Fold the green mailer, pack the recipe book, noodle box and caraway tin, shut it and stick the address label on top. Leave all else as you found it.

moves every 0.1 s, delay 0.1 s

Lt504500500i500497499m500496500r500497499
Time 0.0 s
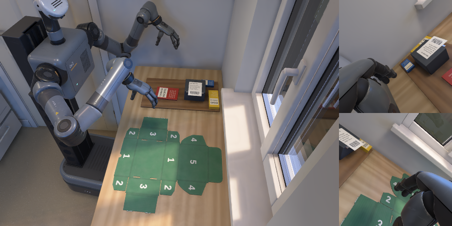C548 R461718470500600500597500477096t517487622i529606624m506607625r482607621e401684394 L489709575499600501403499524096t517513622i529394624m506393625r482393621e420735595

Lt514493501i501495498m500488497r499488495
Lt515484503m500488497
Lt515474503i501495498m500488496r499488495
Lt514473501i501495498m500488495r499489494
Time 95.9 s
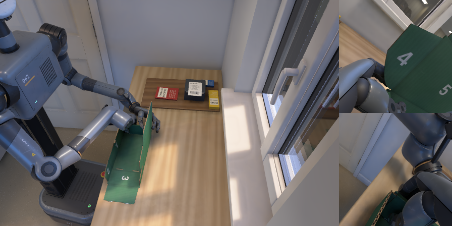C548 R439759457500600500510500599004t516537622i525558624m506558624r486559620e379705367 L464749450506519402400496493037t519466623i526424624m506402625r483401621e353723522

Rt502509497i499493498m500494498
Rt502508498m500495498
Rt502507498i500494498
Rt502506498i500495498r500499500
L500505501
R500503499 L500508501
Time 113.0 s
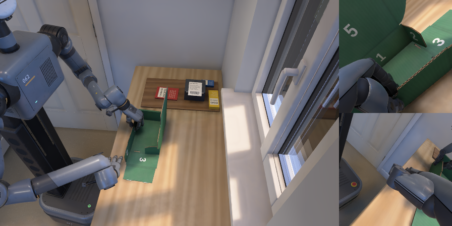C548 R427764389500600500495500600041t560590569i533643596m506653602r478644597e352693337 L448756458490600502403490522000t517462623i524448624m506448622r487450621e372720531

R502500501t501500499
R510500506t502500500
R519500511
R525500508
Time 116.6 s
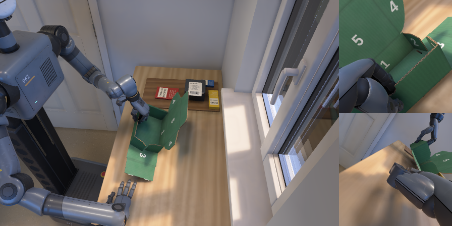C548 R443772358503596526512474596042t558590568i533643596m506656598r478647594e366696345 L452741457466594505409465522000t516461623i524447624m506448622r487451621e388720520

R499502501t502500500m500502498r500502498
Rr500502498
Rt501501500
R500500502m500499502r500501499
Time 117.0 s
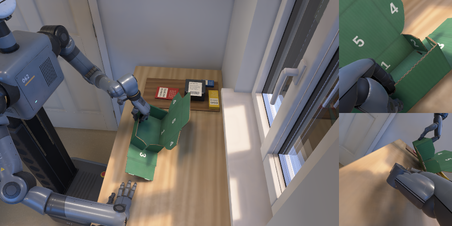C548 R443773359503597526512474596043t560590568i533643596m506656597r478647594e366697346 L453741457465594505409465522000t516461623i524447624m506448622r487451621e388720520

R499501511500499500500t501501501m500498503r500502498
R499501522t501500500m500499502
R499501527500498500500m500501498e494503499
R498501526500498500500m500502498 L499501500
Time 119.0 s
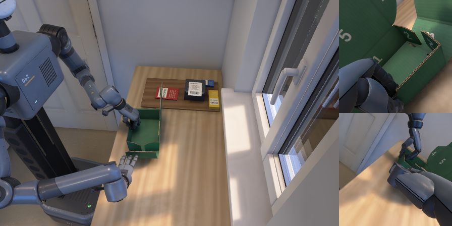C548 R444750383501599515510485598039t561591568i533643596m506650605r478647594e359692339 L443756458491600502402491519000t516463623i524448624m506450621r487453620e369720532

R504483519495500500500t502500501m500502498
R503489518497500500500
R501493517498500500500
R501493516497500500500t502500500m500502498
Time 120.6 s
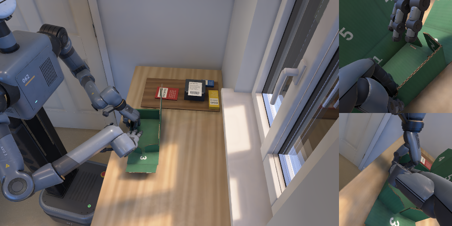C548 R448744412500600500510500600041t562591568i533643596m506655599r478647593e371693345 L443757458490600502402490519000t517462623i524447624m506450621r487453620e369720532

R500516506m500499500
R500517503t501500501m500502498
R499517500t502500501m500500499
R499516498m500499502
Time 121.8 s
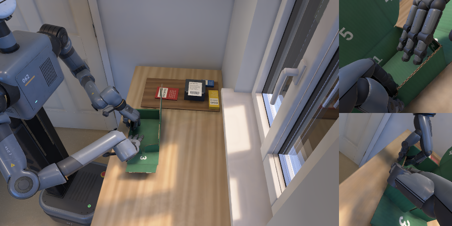C548 R448755414500600500510500600041t566591569i533643596m506654600r478647593e371697349 L443757458490600502402490519000t517462623i524447624m506450621r487453620e369720532

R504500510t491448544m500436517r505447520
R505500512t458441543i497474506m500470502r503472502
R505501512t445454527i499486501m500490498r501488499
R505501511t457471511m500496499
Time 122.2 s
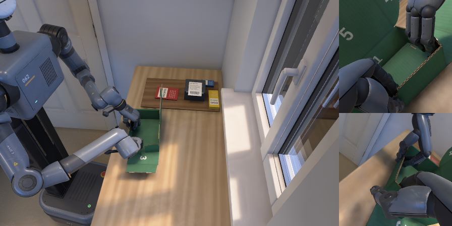C548 R450756418500600500510500600029t561542613i527589624m506585626r484588622e373697351 L443757458490600502402490519000t517462623i524447624m506450621r487453620e369720532

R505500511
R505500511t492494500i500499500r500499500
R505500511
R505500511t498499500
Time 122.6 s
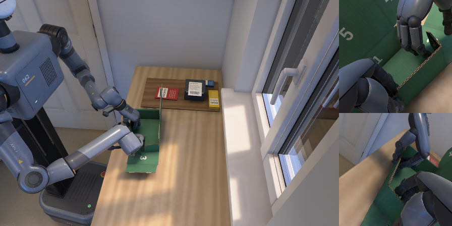C548 R452756423500600500510500600051t519513624i527581625m506582625r484581621e376698354 L443757458490600502402490519000t517462623i524447624m506450621r487453620e369720532

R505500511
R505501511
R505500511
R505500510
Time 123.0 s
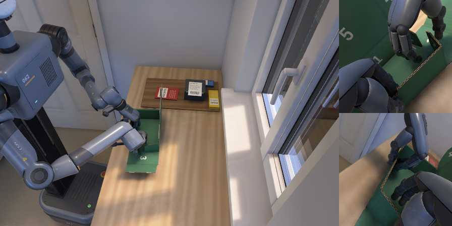C548 R454756428500600500510500600052t517513624i527581625m506581625r484581621e379698358 L443757458490600502402490519000t517462623i524447624m506450621r487453620e369720532

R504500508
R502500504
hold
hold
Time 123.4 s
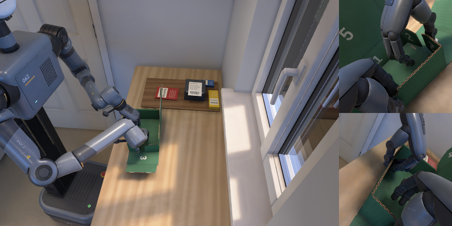C548 R456756431500600500510500600052t517512624i527581625m506581625r484581621e382699360 L443757458490600502402490519000t517462623i524447624m506450621r487453620e369720532

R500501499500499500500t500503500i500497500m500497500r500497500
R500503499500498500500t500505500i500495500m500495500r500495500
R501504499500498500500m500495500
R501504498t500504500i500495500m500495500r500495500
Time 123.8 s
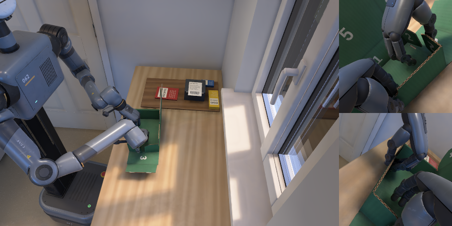C548 R456757431500600500508500600046t517515624i526578625m506578625r485578621e382699361 L443757458490600502402490519000t517462623i524447624m506450621r487453620e369720532

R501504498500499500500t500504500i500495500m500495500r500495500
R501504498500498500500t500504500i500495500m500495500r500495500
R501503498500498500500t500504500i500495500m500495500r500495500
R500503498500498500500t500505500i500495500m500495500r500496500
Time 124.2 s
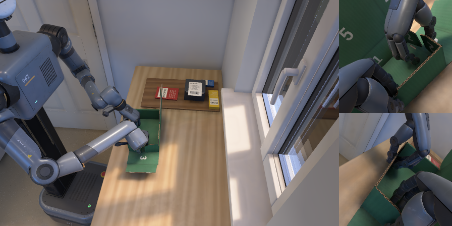C548 R457759430500600500506500600036t517520624i526572625m506572625r485572621e382699361 L443757458490600502402490519000t517462623i524447624m506450621r487453620e369720532

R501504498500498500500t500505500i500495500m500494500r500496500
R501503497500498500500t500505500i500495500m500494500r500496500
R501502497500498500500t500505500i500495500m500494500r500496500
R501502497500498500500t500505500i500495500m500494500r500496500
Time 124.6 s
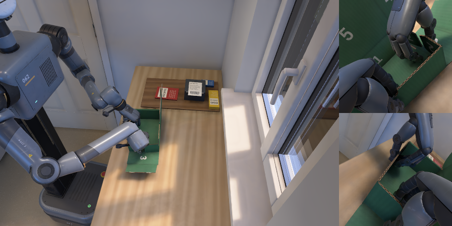C548 R457760429500600500503500600024t517525624i525566625m506565625r486567621e383698362 L443757458490600502402490519000t517462623i524447624m506450621r487453620e369720532

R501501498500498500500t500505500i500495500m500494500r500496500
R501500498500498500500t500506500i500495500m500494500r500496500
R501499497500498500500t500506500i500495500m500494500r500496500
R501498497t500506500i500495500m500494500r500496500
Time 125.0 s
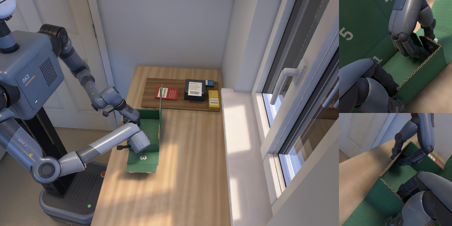C548 R457761428500600500500500600011t517531624i525560625m506558625r486562621e384698362 L443757458490600502402490519000t517462623i524447624m506450621r487453620e369720532

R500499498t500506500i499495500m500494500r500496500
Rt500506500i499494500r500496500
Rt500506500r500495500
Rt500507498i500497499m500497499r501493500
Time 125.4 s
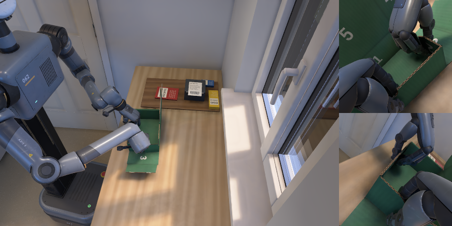C548 R458760427500600500499500600001t517536625i524554625m506552625r487557621e384698362 L443757458490600502402490519000t517462623i524447624m506450621r487453620e369720532

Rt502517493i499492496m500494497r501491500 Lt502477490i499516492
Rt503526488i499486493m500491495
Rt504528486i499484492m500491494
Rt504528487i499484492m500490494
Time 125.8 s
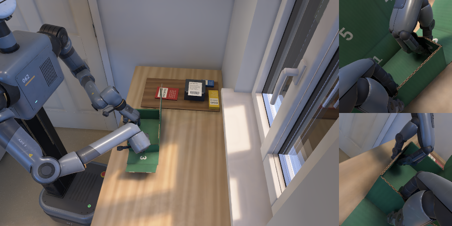C548 R458760427500600500499500600000t517539623i524554625m506552625r487548621e384698362 L443757458490600502402490519000t517463623i524448624m506450621r487453620e369720532

hold
Rt503526488m500489495
Ri499484493
Rt503524489i499485494m500490495
Rt503521492i499488495m500492496
Rt502518493i499489496
Rt502516494i499490496
Rt502515494m500493496
Rt502514495i499491497m500493497
Ri499492497
Rt502513496m500494497 Lt502482494i499512495m500503499r500503498
L500498500t500494498i500504498m500501499r500501499
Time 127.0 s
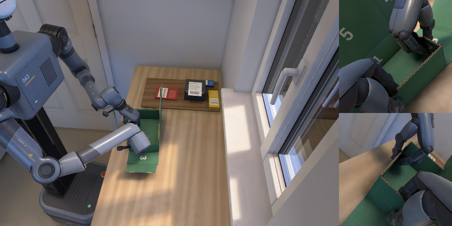C548 R457760427500600500499500600000t517538624i524554625m506551625r487548621e384698362 L443757458490600502402490519000t517463623i524448624m506450621r487453620e369720532

L500496500t500501500i500499500m500499500r500499500
Ri499493497 L500495500t500501500i500499500r500499500
L499493499t500502500i500498500m500498500r500498500
Rt501513496 L498480495499500497500t500502500i500498500m500497500r500497500
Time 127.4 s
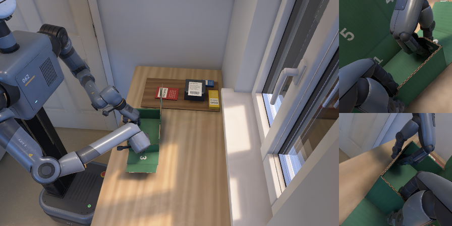C548 R458760427500600500499500600000t517538624i524553625m506551625r487548621e384698362 L443756458490600502402490519001t517465624i524446624m506448622r487452620e369720532

L497467490498501492500t500505500i501493500m500493501r499492500
L495473483496502484500t500510500i501488500m500487502r499485501
L492487478495502477500t500511500i501487500m500486502r498481501
R500499500 L491496477494502473500t500508500m500489502e481497510
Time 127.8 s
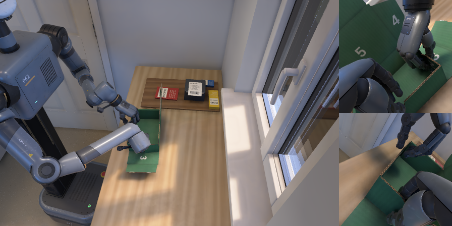C548 R458760427500600500499500600000t517538624i524553625m506551625r487548621e384698362 L443745454503600499402504521013t517470624i525439624m506441623r487444620e368720532

L491500476494503472500i500495500m500494501e483496509
L491503473493504473500t500501500r500497500e486498503
L491506471494504476500e492501497
L492507474496503484500m500499500
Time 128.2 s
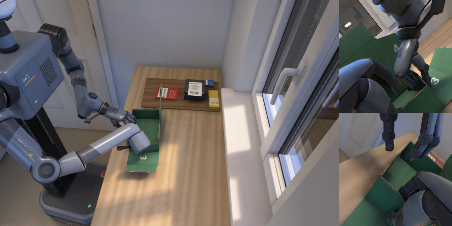C548 R458760427500600500499500600000t517538624i524553625m506551625r487548621e384698362 L441743443543590489413544522030t517477624i526430624m506430624r485430621e360719534

L496506480498502493500
L499504489499501498500
hold
hold
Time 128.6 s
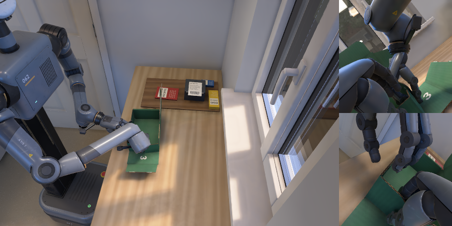C548 R458760427500600500499500600000t517538624i524553625m506551625r487548621e384698362 L439745434556582485421558522031t517477624i526430624m506429624r485429621e361721531

L499500501
hold
hold
L503504500500497500500
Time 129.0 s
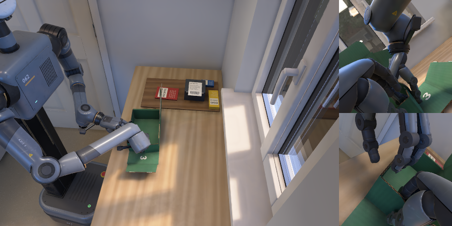C548 R458760427500600500499500600000t517538624i524553625m506551625r487548621e384698362 L439745434556582485421558522031t517477624i526430624m506429624r485429621e360721531

L506507500500494500500
L504509499
L501510500500498500500
L500506500
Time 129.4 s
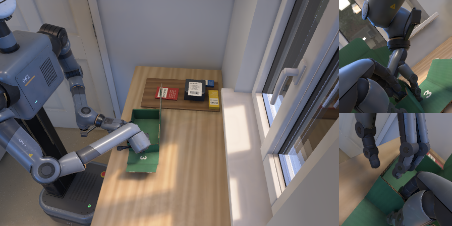C548 R458760427500600500499500600000t517538624i524553625m506551625r487548621e384698362 L441748434556582488420558518031t517477624i526430624m506429624r485429621e360722528

hold
hold
L500503501
R500501500 L500506501
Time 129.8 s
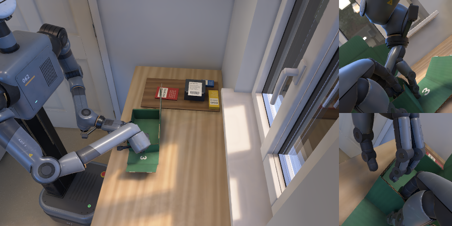C548 R458760427500600500499500600000t517538624i524553625m506551625r487548621e384698362 L441750434557582488420558517031t517477624i526430624m506429624r485429621e360722527

L500507501
R499501500 L500507501
R499501500 L500507501
R500502500 L500506501
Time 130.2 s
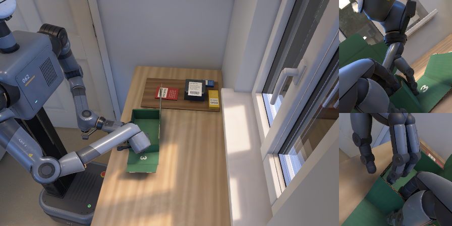C548 R458760427500600500499500600000t517538624i524553625m506551625r487548621e384698362 L441753435557582488420558517031t517477624i526430624m506429624r485429621e361722528

L500504501
hold
hold
hold
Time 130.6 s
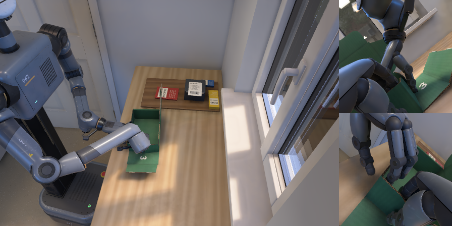C548 R458761427500600500499500600000t517538624i524553625m506551625r487548621e384698362 L441754435557582488420558517031t517477624i526430624m506429624r485429621e361722528

L500503500
L500506501
R500502500 L500506501
L500506501
L500507501
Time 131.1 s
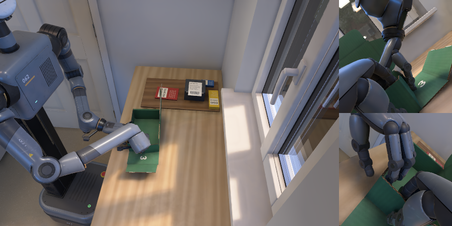C548 R458761427500600500499500600000t517538624i524553625m506551625r487548621e384698362 L441756435557581488420558517031t517477624i526430624m506429624r485429621e361722528

R499502500 L500507501
L500507501
L500507501
hold
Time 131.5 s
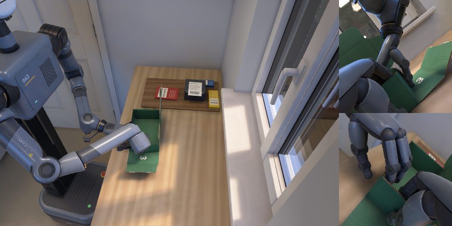C548 R458761427500600500499500600000t517538624i524553624m506551625r487548621e384698362 L441759436557581488420558517032t517477624i526429624m506429624r485429621e361722528

hold
Li500502500
Li500503500
L499501501
R500503500 L499504501
L499507501i500504500
R500503499 L499508501
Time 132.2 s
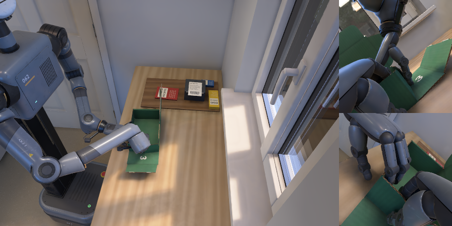C548 R458761427500600500499500600000t517538624i524553624m506551625r487548621e384698362 L441760436557581488420558517032t517477624i526428625m506429624r485429621e361722528

R500504499 L499510502i499505500
L499512502i499507500
L499514502
R500505500 L498517503i499510499
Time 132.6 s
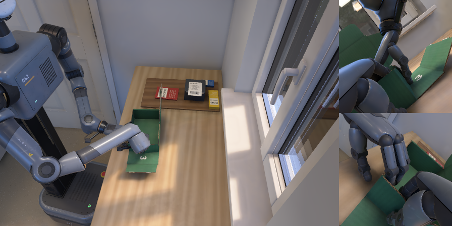C548 R458761427500600500499500600000t517538624i524553624m506551625r487548621e384698363 L441761436557581487421559516032t517476624i526425625m506429624r485429621e362722528

Rt502513496i500494498 L498518503i499512499
R500506499 L499518503t500504500i499513499
Lt500505501i499514499
Lt499507501i499515498
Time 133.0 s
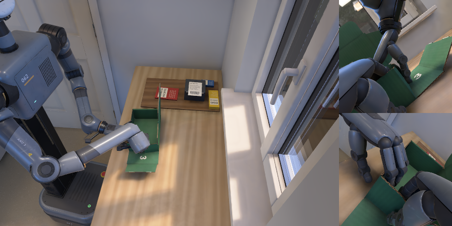C548 R457761427500600500499500600000t517538624i524553624m506551625r487548621e384698363 L441762436557581487421559516030t517473623i526424625m506429624r485429621e362722528

Li499516498
Rt501510497i500496499m500496499 L498514502t499512501i499512498m500496500r500496500
R501505499t500503499i500499500m500499500 L498503502t499517501i499508499m500494500r499494500
R501504499t500499500i500501500m500501500r500501500 L497489502t499518501e498498506
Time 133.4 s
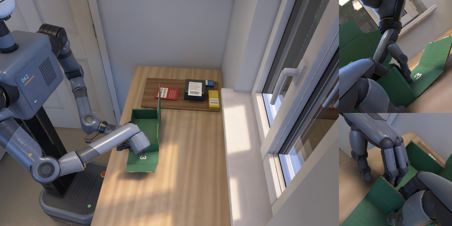C548 R457761427500600500499500600000t517538624i524553625m506551625r487548621e384698362 L442762436557581487420558516030t517474623i526427624m506427624r485427621e362722528

R500501499t500498500m500501499r500502500 L496477501t499517501i500504500
R500497500t500498500i500501500m500502500r500503500 L497468500t499509500i500500501
R500496500t500498500i500502500m500503500r500503500 L498466501t500497500i501492501
R500493500t500495500i501506500m500507500r499507500 L499467502500500501500t500492500i501492500
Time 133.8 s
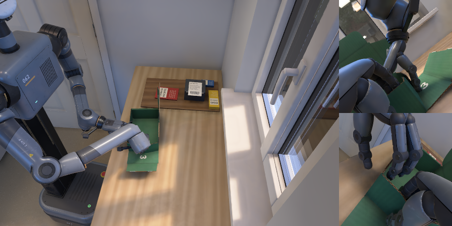C548 R458761427500600500499500600002t517535624i524555625m506553625r487550621e384698362 L440751437556582488420558517047t516492624i525432625m506423624r485423621e360721530

R501477500t500491500i501511500m500511500r499515500 L501474510502499509500i501493500
R501460500t500487500i501514500m500515500r498518500e504486487 L502481520503498516500e495499501
R501452500t500484499i502516500m500518500r498519500 L503489526504498522500e499499501
R500452497501501500500t500485499i502516500r498518500 L504496529505498525500i500499500e504501498
